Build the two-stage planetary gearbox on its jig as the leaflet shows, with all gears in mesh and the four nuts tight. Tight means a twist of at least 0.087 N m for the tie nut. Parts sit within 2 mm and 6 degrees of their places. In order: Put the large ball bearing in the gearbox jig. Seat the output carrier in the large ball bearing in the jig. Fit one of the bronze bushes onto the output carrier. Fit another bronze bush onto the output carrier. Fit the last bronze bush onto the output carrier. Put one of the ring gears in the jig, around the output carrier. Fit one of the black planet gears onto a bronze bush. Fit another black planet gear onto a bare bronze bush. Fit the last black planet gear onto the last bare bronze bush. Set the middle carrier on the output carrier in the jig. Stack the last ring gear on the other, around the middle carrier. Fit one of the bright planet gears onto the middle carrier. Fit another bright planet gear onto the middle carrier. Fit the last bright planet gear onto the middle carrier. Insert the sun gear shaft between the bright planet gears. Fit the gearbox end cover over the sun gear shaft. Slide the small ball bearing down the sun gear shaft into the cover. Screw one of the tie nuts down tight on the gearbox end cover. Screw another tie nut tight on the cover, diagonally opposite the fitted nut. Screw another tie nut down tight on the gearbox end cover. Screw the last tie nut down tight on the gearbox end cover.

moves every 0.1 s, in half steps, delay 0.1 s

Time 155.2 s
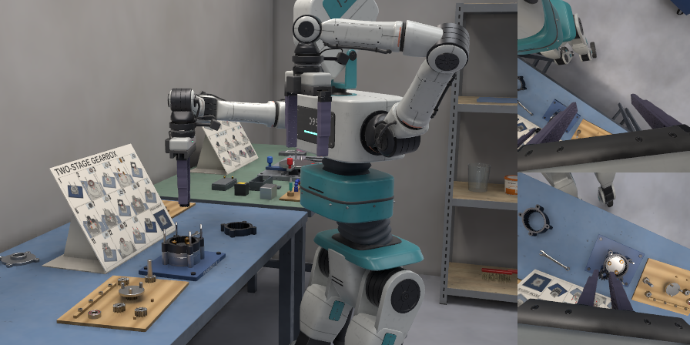C511 R451613689500600501495501400025e456556762 L527564633500600500545500411128e600506623

R504582486
R499562497497500501500
R499538502
R499516502
R500506500
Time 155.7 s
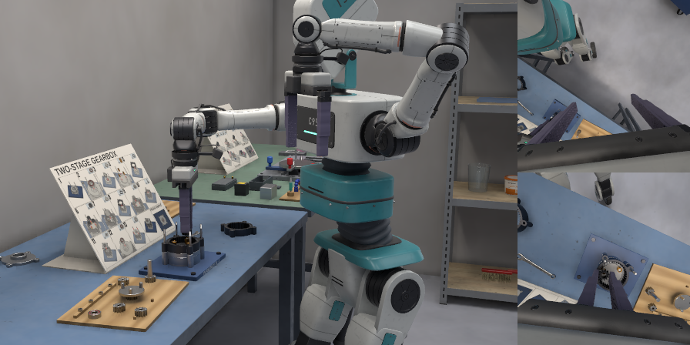C511 R451627687500600500495500400025e456564762 L527564633500600500545500411128e600506623

R500500500
hold
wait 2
R497504498514502497500
R498506496526502493500
R502508494522502493500
